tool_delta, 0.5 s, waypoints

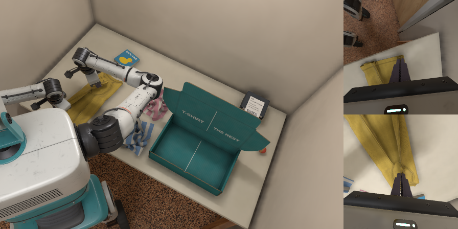R -241 1122 747, 9 98 17, -42 -12 90, 3. L -408 1148 605, -20 97 15, -78 -25 58, 2. Base. Camera 1179, 9 88 47, 99 -11 0

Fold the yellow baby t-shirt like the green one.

R499489518500497512497 L500495502497500500499 B500500500
